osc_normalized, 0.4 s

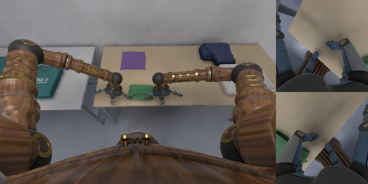R 491 -226 847, -3 -28 -96, -100 9 1, 40, tips 0 -30 179, 146 0 157, 0 29 179, -146 0 157. L 518 203 841, 1 28 -96, 100 -8 -1, 40, tips 0 29 179, 145 0 158, 0 -30 179, -147 0 157. Base. Camera 102 -2 1704, 47 -1 -89, -3 -100 0

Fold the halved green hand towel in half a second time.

[0.005, -0.048, 0.000, 0.000, 0.000, 0.000, 0.59, 0.000, 0.000, 0.000, 0.000, 0.000, 0.000, 0.000, 0.000, 0.000, 0.000, 0.000, 0.000, 0.000, 0.000, -0.007, 0.000, 0.000, 0.000, 0.59, 0.000, 0.000, 0.000, 0.000, 0.000, 0.000, 0.000, 0.000, 0.000, 0.000, 0.000, 0.000, 0.000, 0.000, 0.000]
